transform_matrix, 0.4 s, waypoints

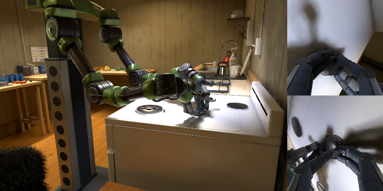R 727 -188 946, 26 57 -78, -33 -71 -63, 7, tips 0 -13 145, 12 11 146, -12 11 146. L 756 -128 947, 37 -50 -78, 45 -64 62, 7, tips 0 13 145, 12 -12 146, -12 -11 146. Base. Camera 849 -1048 1205, -38 90 -22, 92 38 -3
right matrix: 0.909 -0.327 0.257 0.727 -0.416 -0.707 0.573 -0.188 -0.005 -0.628 -0.778 0.946; gripper: 0.007; thumb: 0.000 -0.013 0.145; index: 0.012 0.011 0.146; middle: -0.012 0.011 0.146
left matrix: 0.812 0.451 0.370 0.756 0.583 -0.638 -0.503 -0.128 0.009 0.625 -0.781 0.947; gripper: 0.007; thumb: 0.000 0.013 0.145; index: 0.012 -0.012 0.146; middle: -0.012 -0.011 0.146
base: 0.000 0.000 0.000

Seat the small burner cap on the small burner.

right matrix: 0.912 -0.323 0.252 0.725 -0.410 -0.704 0.580 -0.181 -0.010 -0.633 -0.774 0.942; gripper: 0.000; thumb: 0.000 -0.014 0.145; index: 0.012 0.006 0.145; middle: -0.012 0.006 0.145
left matrix: 0.812 0.454 0.366 0.751 0.584 -0.633 -0.509 -0.132 0.001 0.627 -0.779 0.942; gripper: 0.004; middle: -0.012 -0.004 0.144
